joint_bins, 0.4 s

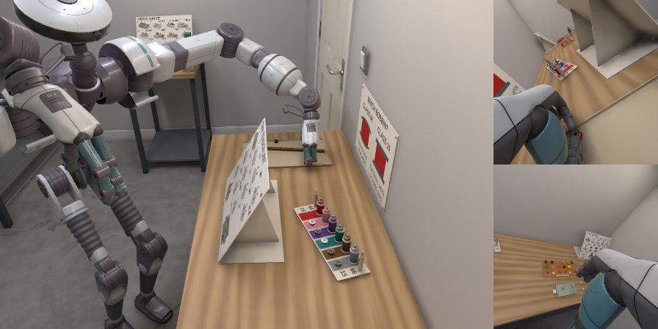R joints 114 60 -44 119 -104 105 -131, 636 -292 1270, 0 0 -100, 100 0 0, 119, tips 21 -14 152, 30 130 154, 6 130 155. L joints 100 94 -96 95 132 -44 -74, 547 606 811, 4 -4 -100, -65 76 -6, 3, tips 24 -41 133, 26 -75 136, 9 -54 93. Torso joints 415. Base. Camera 1231 -547 1643, -56 64 -53, 77 64 -4

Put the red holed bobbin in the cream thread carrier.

128 128 128 128 128 128 128 255 128 128 128 128 128 128 128 128 128 129 129 130 129 126 126 130 5 129 129 127 129 128 127 128 128 125 128 128 128 128
